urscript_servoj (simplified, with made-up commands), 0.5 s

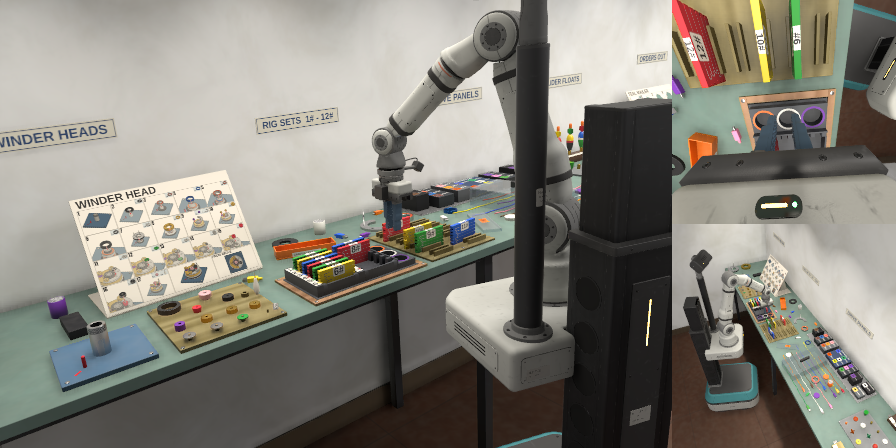R joints -33 10 122 1 47 105, 398 225 89, 0 1 -100, -95 -30 0, 21. Torso joints 383. Base. Camera -875 728 509, 93 -25 -28, -29 -95 -8
servoj([-0.5828, 0.1761, 2.1365, 0.0124, 0.8247, 1.8405])
rq_move(207)
set_torso([0.383])
set_base([0.000, 0.000, 0.0000])

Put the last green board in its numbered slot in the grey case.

servoj([-0.3517, 0.0999, 2.2524, 0.0050, 0.7878, 1.6136])
